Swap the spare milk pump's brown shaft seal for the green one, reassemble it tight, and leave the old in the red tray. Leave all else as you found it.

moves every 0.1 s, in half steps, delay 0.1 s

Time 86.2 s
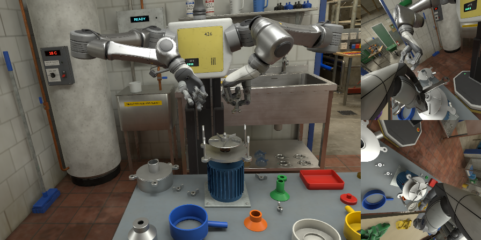C519 R509560464518544412561564546013t515530634i516571635m507547581r489544571e404507520 L542562461504598517597500474000t518461622i519438623m507451567r489454560e628516501

R523504526473466509500 Lt499494498
R509502513 Lt499494498
Lt499494498
R500498502500500500500 Lt499494498
Lt499494498
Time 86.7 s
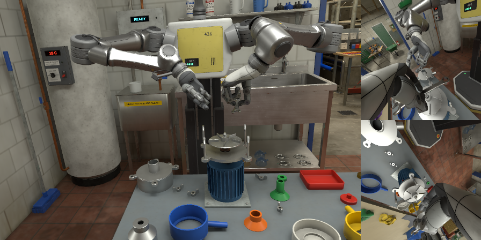C519 R515561469538529412545577545013t515530634i516571635m507547581r489544571e403511521 L542562461505598517597500474000t518461622i519438623m507451567r489454560e628516501

Lt499494498
R496498502 L498498504t499494498
R496498500 Lt499494498
L498498502t498494498
R498500502 L498498502t498494498
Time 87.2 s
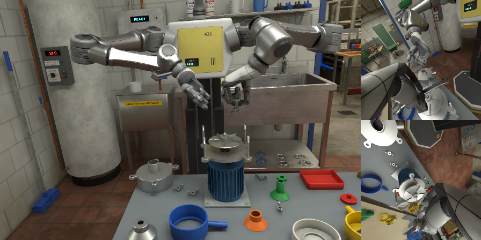C519 R514561468538529412545577545013t515530634i516571635m507547581r489544571e403511521 L542562461505598517597500474000t518461622i519438623m507451567r489454560e628516501

Lt498494498
Lt498494498
R509500511490488503500 Lt498494498
R522504524475466508500 Lt498494498
R533508533461450514500 Lt498494498
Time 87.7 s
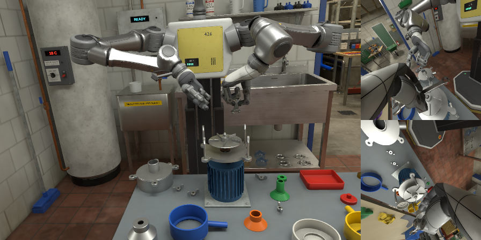C519 R515561470543526413541580544013t515530634i516571635m507547581r489544571e403511521 L542562461504598517597500474000t518461622i519438623m507451567r489454560e628516501

R537506535455444516500 Lt498494498
R539506534455442516500 Lt498494497
R539506534455442514500 Lt498494497
R537506533457444514500 Lt498494498
R537506531459446514500 Lt498494498
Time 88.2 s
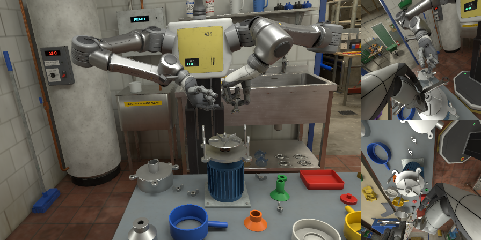C519 R527562479579504439512597522013t515530634i516571635m507547581r489544571e404513520 L542562461504598517597500474000t518461622i519438623m507451567r489454560e628516501

R533504527465454513500 Lt498493498
R524502520473466509500 Lt498493498
R515500513484480506500 Lt498493498
Lt498494498
Lt498494497
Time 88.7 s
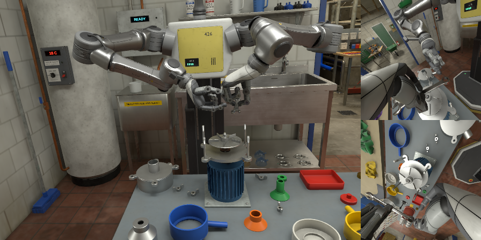C519 R534563485594500465500600500013t515530634i516571635m507547581r489544571e407510517 L542562461504598517597500474000t518461622i519438623m507451567r489454560e628516501

R498498502500500500500 Lt498494497
Lt498494498
Lt498494498
Lt498493498
R506500501 Lt498493498
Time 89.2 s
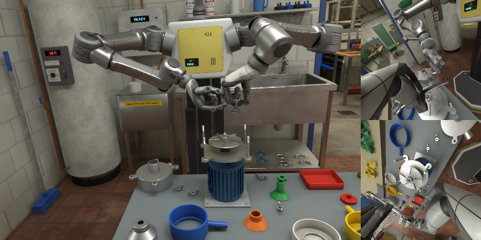C519 R534563485594500465500600500013t515530634i516571635m507547581r489544571e408509517 L542562461504598517597500474000t518461622i519438623m507451567r489454560e628516501

R516500498 Lt498493498
R527502493 Lt498494498
R539502488500498500500 Lt498494497
R541502488 Lt498494497
R535500491 Lt498494497
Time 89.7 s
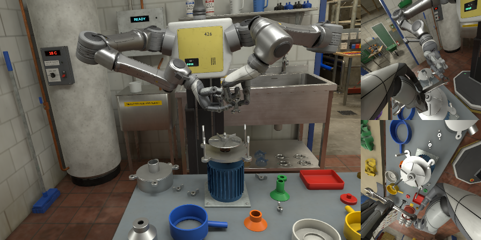C519 R540564482594500466500600500013t515530634i516571635m507547581r489544571e412510514 L542562461505598517597500474000t518461622i519438623m507451567r489454560e628516501

R524498494 Lt497493498
R516498496 Lt497493498
R510498499 Lt497493498
Lt497494498
Lt497494497
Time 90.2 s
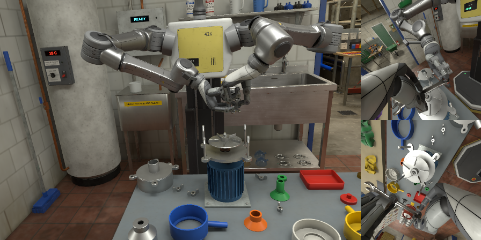C519 R546564481594500466500600500013t515530634i516571635m507547581r489544571e418510510 L542562461504598517597500474000t518461622i519438623m507451567r489454560e628516501

Lt497494497
Lt497494498
Rt501504500i500498500 Lt497493498
Rt501506500i500496500 Lt497493498
Lt497493498
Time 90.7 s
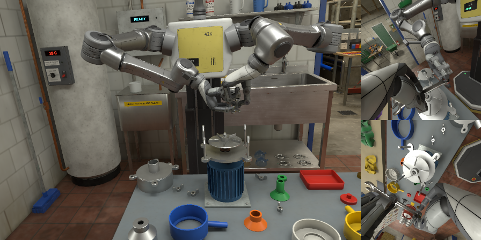C519 R546564481594500466500600500011t515532634i516570635m507547581r489544571e419510510 L542562461504598517597500474000t518461622i519438623m507451567r489454560e628516501

Rt501505500i501496500 Lt497494498
Rt501504500i501496500 Lt497494497
Rt500504500i500496500 Lt497493497
Rt501504500i500496500 Lt497493497
Rt501504500i500496500 Lt497493498
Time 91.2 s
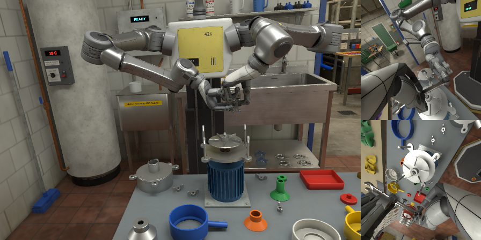C519 R546564481594500466500600500001t517539634i517564635m507547581r489544571e419510510 L542562461504598517597500474000t518461622i519438623m507451567r489454560e628516501

Rt501504500i501496500 Lt497494498
Rt501504500i501496500 Lt497494498
Ri500495500 Lt497493497
Rt500505498i500495498m500500499 Lt497493497
Rt501514494i502487494m500500497r500500497 Lt497493497
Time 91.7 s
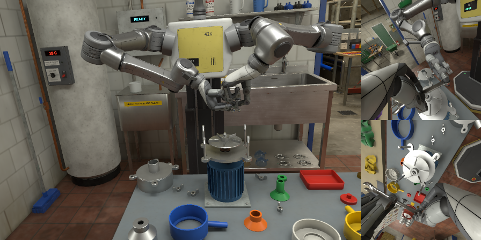C519 R546564481594500466500600500000t517542635i517560636m507547580r489544571e419510510 L542562461504598517597500474000t518461622i519438623m507451567r489454560e628516501

Rt502521491i503482491m500500496 Lt497493498
Rt502520492r500500497 Lt497493498
Rt501519493i503483493m500500497r500500497 Lt497493498
Rt501514495i502488496m500500497r500500497 Lt497493497
Rt501514495m500500497r500500497 Lt497493497
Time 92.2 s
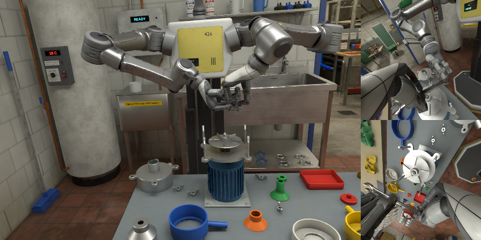C519 R546564480594500466500600500000t518545634i518557634m507547576r489544567e419510510 L542562461504598517597500474000t518461623i519438623m507451567r489454560e628516501

Rt501514495i502488495m500500497r500501497 Lt497493497
Rt501514495m500500497r500501497 Lt498497499i501504499
Rt501514495m500500497r500501497 Lt500500501i500500501
Rt501514494m500500497 Lt500501500i500499500
Rt501514494m500500497r500501498
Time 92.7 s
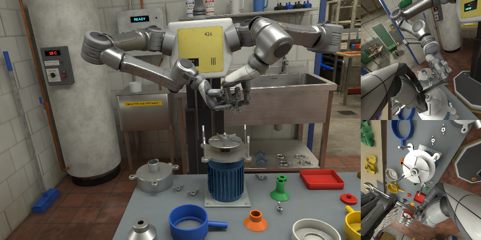C519 R546564481594500466500600500000t518544634i518557634m507547571r489545562e419510510 L542562461504598517597500474000t518462623i519439624m507451567r489454560e628516501

Rt501514494m500501497 Lt500501499i500498499
Rt501515494i503485494r500502499 Lt499504500i499495500m500501505r500502504
Rt501518493i503482492 Lt499507500i499492501m500502508r500501506
Rt501515494i503485494 Lm500502508r500501506
Rt501518493i503482493 Lm499500507r500501506
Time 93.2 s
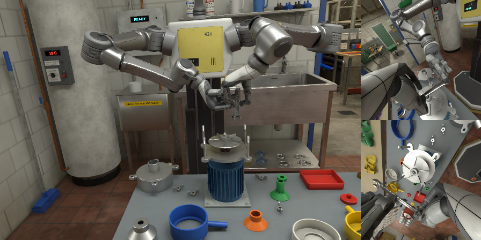C519 R546564481594500466500600500000t518545633i518558634m507549568r489547560e419510510 L542562461504598517597500474008t517467623i518432624m507453574r489455565e628516501

Rt501514494i503486494 Lm499499505r500501505
Rt501518493i503482492
Rt502522491i504479490 Lm500500502
Rt502525488i504477488 L500494502
Rt502528486i505474486 L500488502r500501501e498490498
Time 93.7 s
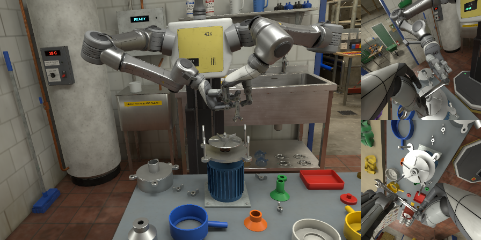C519 R546564481594500466500600500000t518545633i518557634m507548568r489547560e419510510 L542562461504598517597500474012t516469623i518429624m506453580r489456571e628516501

R499498510t503530484i506471484 L498478502
R498498524500502500500t503530485 L498468502498496500500
R501498548t503530485 L500472502496486500500
R501498578502504500500t503530485 L502490498494470501500
R503500594502504498500t502523489i505477489 L504510496492454501500
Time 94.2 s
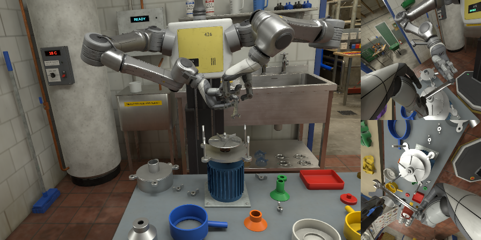C519 R546564487594500465500600501000t518546633i518557634m507548568r489547560e418511511 L542557461503599516598500480012t516469623i518429624m507453580r489457572e630513501

R503504598502506498500t501515494i503485494m500501499r500500499e500556504 L505530491490442499500
R502518580504506498500t501515494e505568508 L507542489488434499500
R497538553504508498500t500512495i502488495 L505546487486432499500
R492556525504506498500t500512495i501487495 L503544488486434497500
R491564507504506500500t500512495m500499501r500500501 L501544488487438495500
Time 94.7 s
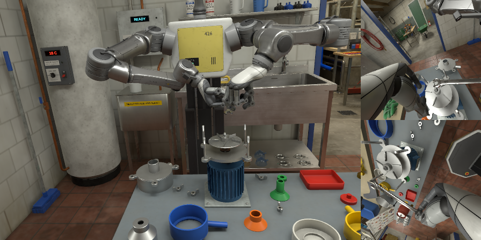C519 R546569505591500459501600504000t518545633i518558634m507549567r489547559e418526512 L543566457498600507594499533012t516469623i518429624m507453580r489457572e641512509

R492560497t501515494i503486494 L499536488490448497500
R494550499502502500500t501518492i503483492 L499526490492462499500
R496538500t502522490i504479490 L499516494494476499500
R498524502t501520492i503482492 L500506500
R500512502t501521491i504480491
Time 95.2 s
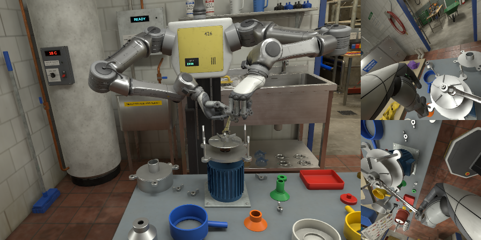C519 R544583505590501457502600506000t518546633i518557634m507548568r489547560e417539517 L544573454500600500577500564012t516469623i518429624m507453580r489457572e642519511

Rt502524489i503476488
Rt503527487i501474486
Rt503530485i505471484
Rt502527486i505474486
R498498504t503529485i506473485
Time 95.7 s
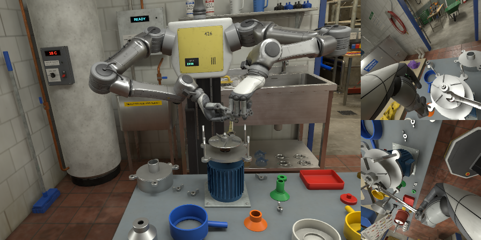C519 R544584505590501457502600506000t518546633i518557634m507548568r489547560e417540517 L544573453500600500577500564012t516469623i518429624m507453580r489457572e642520511

Rt503530484i506471484
Rt503530484
R500498502498502500500t503530484 Lt500499500i500501500
R504496504494512503500t503530485
R509492507490522503500t503530485
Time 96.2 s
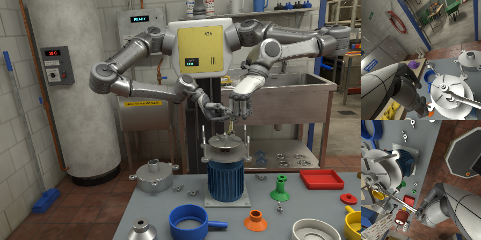C519 R544584505590501456502600505000t518546633i518557634m507548568r489547560e418540517 L544573454500600500577500564011t516469623i518429624m507453580r489457572e642520511

R513492505488530503500t503530484
R512496501488530503500t503530484
R506506495492520503500t503530484
R499512490500508500500t503530484
R495518492506502497500t502527487i505474487
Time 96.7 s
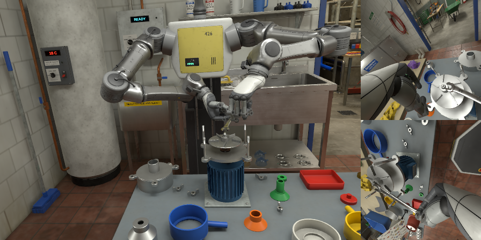C519 R546584503579499439499600498000t518546633i518557634m507548568r489547560e427550516 L544573454500600500577500564011t517468623i518430624m507453580r489457572e642520511

R496518496508500497500t503528486i506473486
R498516500506500497500t503530485i506471484
R500510502506500497500t502527487i505474486
Rt501519492i503481492m500501499r500500499
Rt500514495i502487495
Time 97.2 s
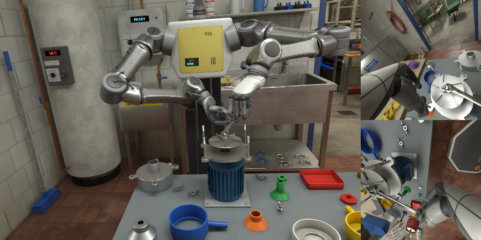C519 R546588502579501439501600504000t518546633i519557634m507548568r489547560e426552518 L544573454500600500577500564011t517468623i518430624m507453580r489457572e642520511

R498500502t500512495i501488495
Rt501516494i501484493
Rt500513495i501488495
Rt501513495m500499501r500500501
R500498500498500496500t502518492i501483492
